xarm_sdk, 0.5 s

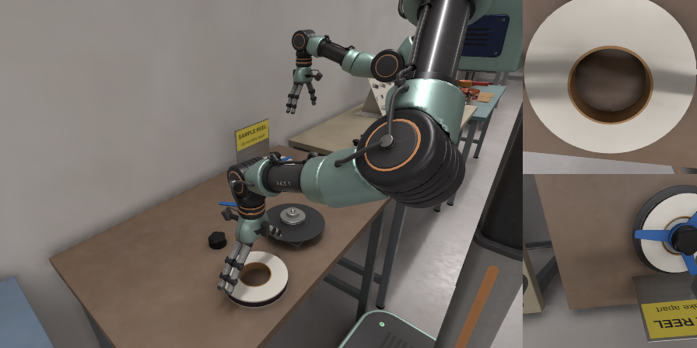R 607 -130 1115, 0 0 -100, 0 100 0, 126, tips 0 -75 146, 12 74 147, -12 74 147. L 297 452 907, 0 0 -100, 14 -99 0, 126, tips 0 102 126, 12 -102 129, -12 -102 129. Base. Camera -101 812 1424, 63 -62 -46, -71 -70 -3
right.set_servo_cartesian([606.8, -129.7, 1115.4, -179.9, -0.1, -180.0])
right.set_gripper_position(850)
right.move_thumb(0.0, -74.9, 145.6)
right.move_index(11.5, 73.6, 146.7)
right.move_middle(-11.5, 73.6, 146.7)
left.set_servo_cartesian([296.9, 452.3, 907.2, -180.0, -0.1, 8.1])
left.set_gripper_position(850)
left.move_thumb(0.0, 101.7, 125.9)
left.move_index(11.5, -101.7, 129.3)
left.move_middle(-11.5, -102.1, 128.9)
base.move(0.0, 0.0, 0.0)

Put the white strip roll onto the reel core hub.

right.set_servo_cartesian([606.7, -129.6, 1115.4, -180.0, -0.1, -180.0])
left.set_servo_cartesian([296.6, 452.7, 879.9, -179.9, -0.1, 8.1])
left.set_gripper_position(848)
left.move_thumb(0.0, 96.3, 130.3)
left.move_index(11.5, -96.6, 133.1)
left.move_middle(-11.5, -96.9, 132.8)
base.move(0.0, 0.1, 0.0)
